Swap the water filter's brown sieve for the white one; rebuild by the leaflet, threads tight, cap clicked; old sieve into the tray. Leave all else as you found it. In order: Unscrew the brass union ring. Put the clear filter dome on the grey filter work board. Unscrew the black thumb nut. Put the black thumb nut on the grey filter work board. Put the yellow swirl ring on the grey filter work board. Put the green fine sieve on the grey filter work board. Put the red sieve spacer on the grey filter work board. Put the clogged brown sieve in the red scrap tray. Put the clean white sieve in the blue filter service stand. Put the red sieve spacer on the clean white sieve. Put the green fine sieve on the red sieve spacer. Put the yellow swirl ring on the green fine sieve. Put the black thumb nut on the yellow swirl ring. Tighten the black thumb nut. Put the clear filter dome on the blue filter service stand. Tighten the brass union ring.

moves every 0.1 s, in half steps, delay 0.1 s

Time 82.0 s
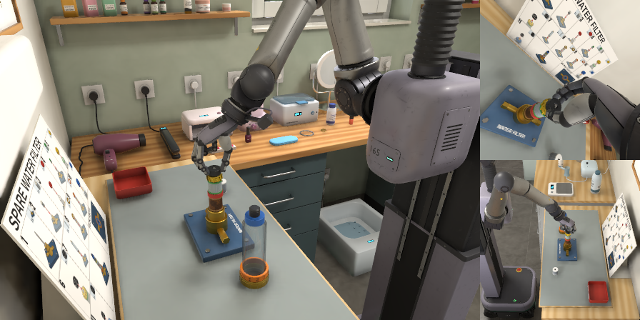C526 R489589417501600500404501473021t514522604i520555605m505556605r492534549e550495464

R500498500498384502500t498519494m500491497r500501499
R498498502498384502500e404680679
R498498502498380500500
R497498504498372500500
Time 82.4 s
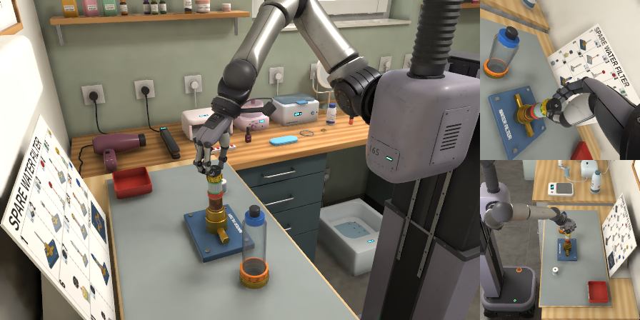C526 R489589417500600501438501421021t512522604i520555605m505557605r492535548e536513494

R497498504498366500500
R498498502498358500500
R498498502496352497500
R498498500496348497500
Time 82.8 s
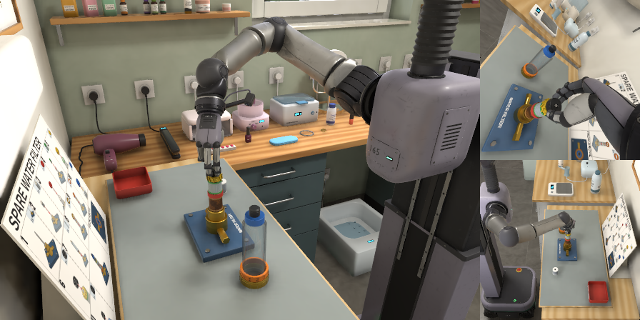C526 R489589418500600502502502400021t512522604i520556605m505557605r492536547e525533501

R498498498497346496500
R498498498498346498500e439522385
R501498496498346498500i498490497m500488496r499501499
R501498496500348498500
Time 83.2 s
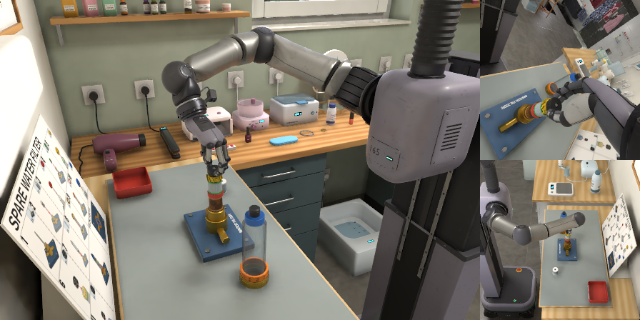C526 R488589418499600501579501439021t512524604i520557605m505558605r492536547e514538484

R501498496500358498500
R501498496502378498500
R503498496502410498500
R503498496502444498500
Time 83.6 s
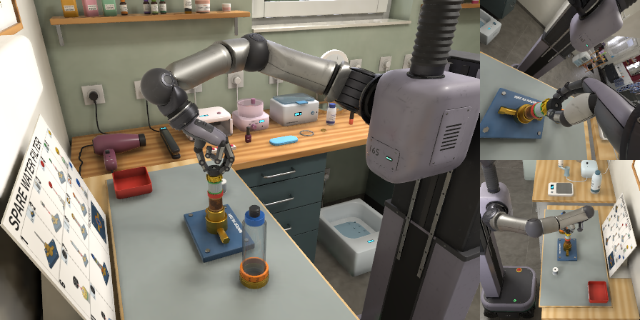C526 R488589418499600499600501500021t512523604i519556605m506558605r491536546e510538472

hold
Rt500516495i499491498m500490497
Rt500511497i499494499m500492498
hold
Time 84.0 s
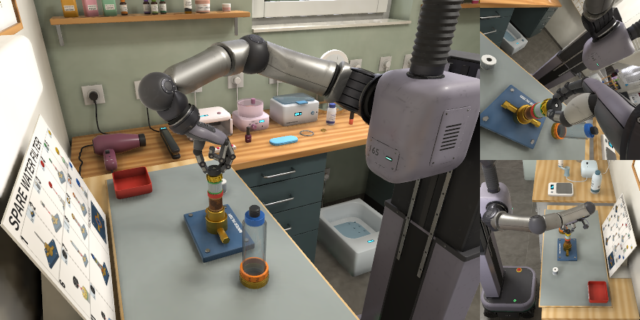C526 R488589418500600500597500524021t512523604i519556605m506558605r491536546e510538467

Ri499494498
Rt500512496
Rt500509498i500495499m499494498
R503498496500504500500t500503499i500498500m500498499
R502498498500512500500t500499500i500501500m500501500
R502498498500534500500t500498500i499502500m500502500
